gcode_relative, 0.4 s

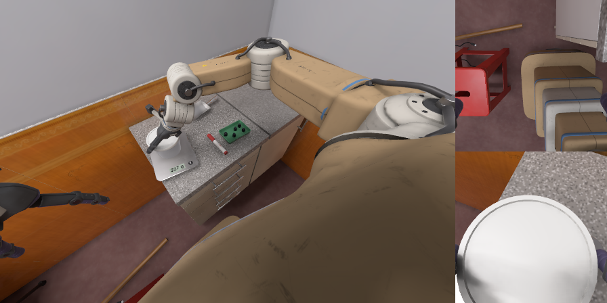R 528 -97 98, 55 21 -81, 35 -94 0, 125, tips 0 -75 146, 0 66 147. L 329 175 222, 0 0 -100, 0 -100 0, 126, tips 0 75 146, 0 -74 147. Camera 81 -46 553, 43 -36 -83, -64 -77 0

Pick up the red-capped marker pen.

T1 G91 G1 X-3.7 Y-2.0 Z8.6 A0.0 B0.0 C0.0 S126.1
T1 M100 (thumb) 0.0 1.0 -0.7
T1 M100 (index) 0.0 4.0 -0.7
